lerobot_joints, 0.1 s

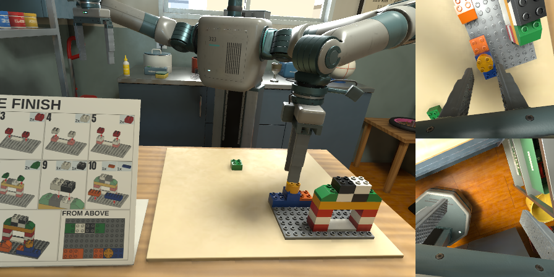R joints 127 63 -106 117 -68 98 -127, 484 -358 271, 0 0 -100, 0 -100 0, 128. L joints 111 52 -120 92 -78 76 143, 634 397 103, 0 0 -100, 95 30 0, 39. Torso joints 633. Base. Camera 1198 438 399, -83 -39 -39, -44 90 5
{"right_j1.pos": 126.5, "right_j2.pos": 62.7, "right_j3.pos": -106.1, "right_j4.pos": 116.6, "right_j5.pos": -68.1, "right_j6.pos": 97.6, "right_j7.pos": -127.0, "right_grip.pos": 100, "left_j1.pos": 111.2, "left_j2.pos": 52.2, "left_j3.pos": -120.5, "left_j4.pos": 92.2, "left_j5.pos": -77.6, "left_j6.pos": 75.9, "left_j7.pos": 142.6, "left_grip.pos": 31, "t1.pos": 633.5, "forward.pos": 0.0, "left.pos": 0.0, "turn_left.pos": 0.0}

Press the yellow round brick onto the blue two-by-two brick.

{"right_j1.pos": 126.5, "right_j2.pos": 62.7, "right_j3.pos": -106.1, "right_j4.pos": 116.6, "right_j5.pos": -68.1, "right_j6.pos": 97.6, "right_j7.pos": -127.1, "right_grip.pos": 100, "left_j1.pos": 113.9, "left_j2.pos": 47.8, "left_j3.pos": -119.0, "left_j4.pos": 93.0, "left_j5.pos": -74.7, "left_j6.pos": 78.5, "left_j7.pos": 147.0, "left_grip.pos": 31, "t1.pos": 633.3, "forward.pos": 0.0, "left.pos": 0.0, "turn_left.pos": 0.0}
